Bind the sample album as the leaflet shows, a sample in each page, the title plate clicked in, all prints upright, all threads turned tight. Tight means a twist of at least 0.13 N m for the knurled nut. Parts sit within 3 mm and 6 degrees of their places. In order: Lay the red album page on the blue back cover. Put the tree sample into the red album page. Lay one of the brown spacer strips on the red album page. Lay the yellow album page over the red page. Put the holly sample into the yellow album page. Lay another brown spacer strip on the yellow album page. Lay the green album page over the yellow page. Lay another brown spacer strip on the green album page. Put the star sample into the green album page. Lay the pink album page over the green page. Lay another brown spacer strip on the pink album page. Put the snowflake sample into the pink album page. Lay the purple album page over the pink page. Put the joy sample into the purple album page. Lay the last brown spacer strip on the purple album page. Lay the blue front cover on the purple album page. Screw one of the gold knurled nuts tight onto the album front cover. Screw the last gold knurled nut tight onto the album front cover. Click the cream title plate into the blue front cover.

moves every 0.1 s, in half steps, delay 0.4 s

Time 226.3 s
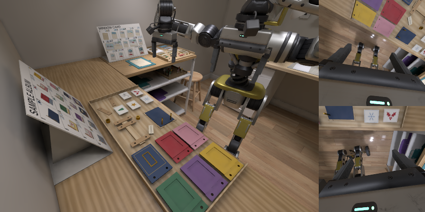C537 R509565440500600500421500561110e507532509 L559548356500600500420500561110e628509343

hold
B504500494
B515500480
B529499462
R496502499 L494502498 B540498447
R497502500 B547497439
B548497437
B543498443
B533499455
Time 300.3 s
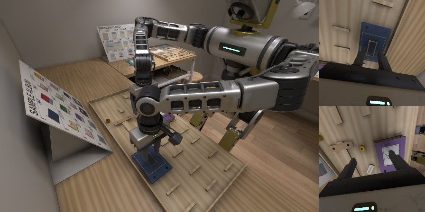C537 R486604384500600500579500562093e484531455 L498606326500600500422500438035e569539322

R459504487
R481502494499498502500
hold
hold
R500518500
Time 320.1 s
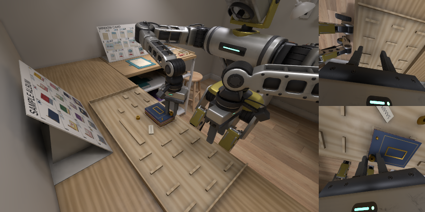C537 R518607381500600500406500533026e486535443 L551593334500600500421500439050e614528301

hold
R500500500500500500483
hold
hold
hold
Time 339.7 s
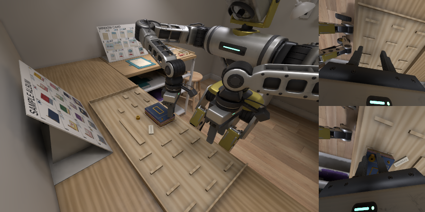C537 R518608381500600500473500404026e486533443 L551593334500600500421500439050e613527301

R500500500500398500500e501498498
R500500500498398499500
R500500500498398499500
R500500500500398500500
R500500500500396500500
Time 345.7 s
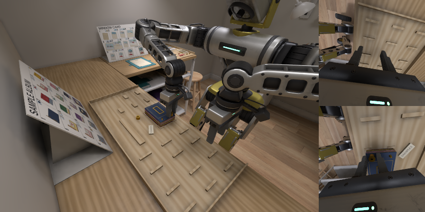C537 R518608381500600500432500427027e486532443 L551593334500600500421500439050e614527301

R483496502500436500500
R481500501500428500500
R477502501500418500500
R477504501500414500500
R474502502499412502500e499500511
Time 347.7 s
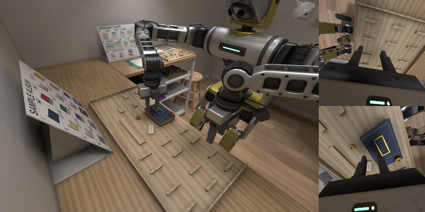C537 R496603383500600500591500542030e484535452 L551593334500600500421500439050e614527301

R476504503499412502500
R477502501499410502500
R475502500500410500500
R474502502500412500500
R476504503500412500500
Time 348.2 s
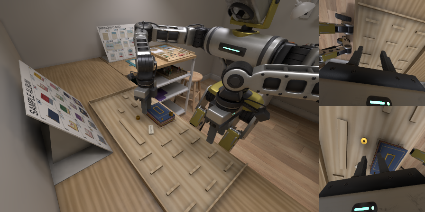C537 R490604383500600500540500592030e483536454 L551593334500600500421500439050e614527301

R477502501500412500500
R479502500500416500500
R484502500500432500500
R487502502500450500500
R493502501500472500500
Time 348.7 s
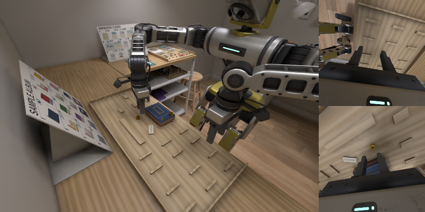C537 R483605384500600500454500589030e483538455 L551593334500600500421500439050e614527301

hold
hold
hold
R500512500e500498496
R500526500
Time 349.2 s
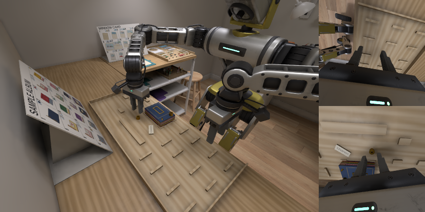C537 R480605384501600500419501558030e483539455 L551593334500600500421500439050e614527301

R500538500499502502500
R500542500
R500534500
R498522499
R500514500
hold
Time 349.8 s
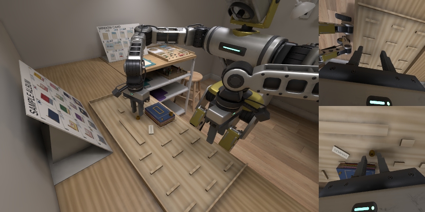C537 R480610384500600500419500559030e483540454 L551593334500600500421500439050e614527301

R500502500
hold
R500500500500500500480
hold
hold
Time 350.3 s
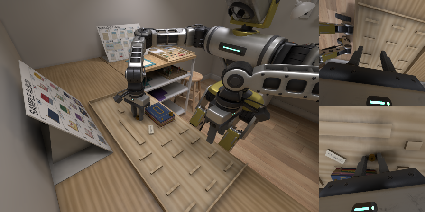C537 R480616384500600500419500559030e483543454 L551593334500600500421500439050e614527301

hold
R500488500
R500468500
R507448495500496500500
R521438491500488500500
R537446482502478501500
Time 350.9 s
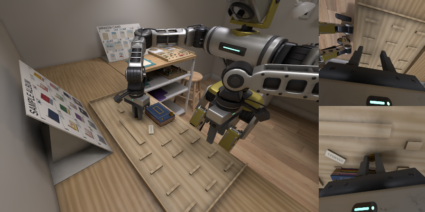C537 R480616384500600500419500559018e483543454 L551593334500600500421500439050e614527301

R555470476503468499500
R564492471501464498500
R565502470498462499500
R565504470500462500500
R565506470500462500500
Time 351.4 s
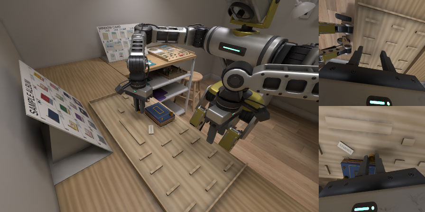C537 R484604382499600500415500552018e483538453 L551593334500600500421500439050e614527301

R558504473500468500500e510496465
R544504479498474499500e509492471
R527500488500484500500e506498481
R512500495
hold
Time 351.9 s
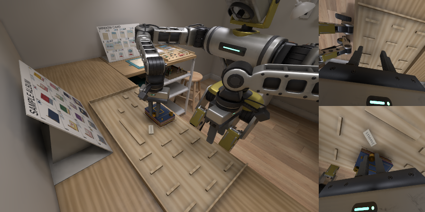C537 R501603374500600500402500520018e485538443 L551593334500600500421500439050e614527301

hold
hold
R500502509
R500506516
R500510516
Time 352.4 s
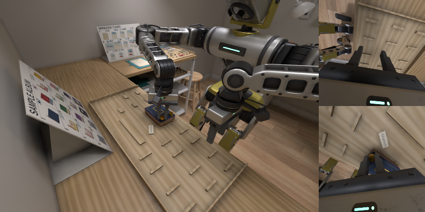C537 R508604371500600500400500507018e487537439 L551593334500600500421500439050e614527301

R500512509
R501512503
R502510501500506500500
R500504500500544500500
R500500500500584500500
R500500500500604500500
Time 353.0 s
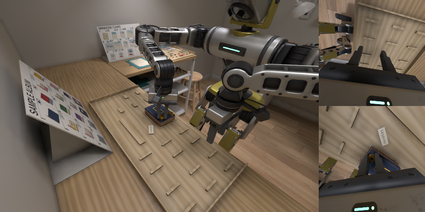C537 R508606374500600500400500507018e486538441 L551593334500600500421500439050e614527301

R500500500500608500500
R500500500500608500500e501492498
R500500500500608500500
R500500500500608500500
R500500500500610500500
